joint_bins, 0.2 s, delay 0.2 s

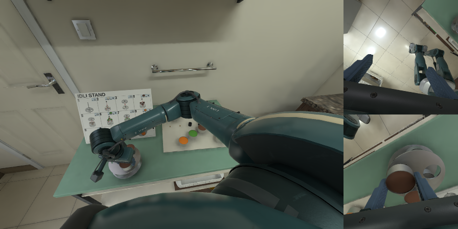R joints 73 15 -94 100 -115 90 -54, 410 -18 109, 13 -11 -98, 64 77 0, 54. L joints 22 135 0 107 138 -99 12, 277 401 502, 0 0 -100, 0 -100 0, 110. Torso joints 422. Base. Head -34 41. Camera 99 -47 597, 62 -42 -66, -56 -83 0

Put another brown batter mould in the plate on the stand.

128 128 128 127 128 127 127 102 128 128 128 128 128 128 128 255 128 128 128 128 128 128
